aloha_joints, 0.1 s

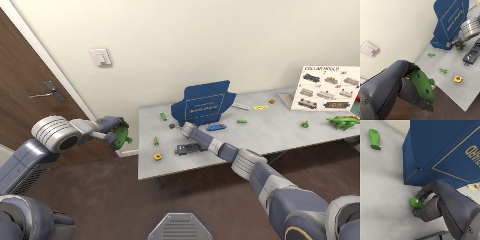R joints 4 47 -71 45 9 -56 74, 621 -59 795, 1 0 -100, 96 -28 1, 22, tips 15 27 125, 24 63 126, 6 64 126, -10 40 66, -21 39 60. L joints 84 65 -81 130 54 -76 29, 413 249 1082, 9 -2 -100, -98 18 -9, 95, tips 15 11 123, 21 -100 126, 4 -98 127, -13 -100 123, -28 -97 106. Torso joints 670. Base. Head 0 49. Camera 112 2 1528, 66 0 -75, 0 -100 0
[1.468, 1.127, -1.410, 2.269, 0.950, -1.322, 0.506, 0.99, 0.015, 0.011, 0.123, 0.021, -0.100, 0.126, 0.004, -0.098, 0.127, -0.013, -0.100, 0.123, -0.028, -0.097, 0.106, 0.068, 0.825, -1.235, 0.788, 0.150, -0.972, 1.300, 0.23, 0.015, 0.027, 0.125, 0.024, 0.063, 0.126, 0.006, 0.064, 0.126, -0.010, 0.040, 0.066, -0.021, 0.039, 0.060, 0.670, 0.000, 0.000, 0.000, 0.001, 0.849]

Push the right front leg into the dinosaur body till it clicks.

[1.467, 1.128, -1.409, 2.269, 0.950, -1.323, 0.507, 0.83, 0.013, -0.018, 0.127, 0.020, -0.089, 0.128, 0.005, -0.086, 0.127, -0.013, -0.095, 0.124, -0.027, -0.097, 0.106, 0.067, 0.825, -1.235, 0.787, 0.150, -0.972, 1.300, 0.04, 0.015, 0.028, 0.125, 0.024, 0.061, 0.126, 0.006, 0.058, 0.126, -0.010, 0.040, 0.066, -0.021, 0.039, 0.060, 0.670, 0.000, 0.000, 0.000, 0.003, 0.850]
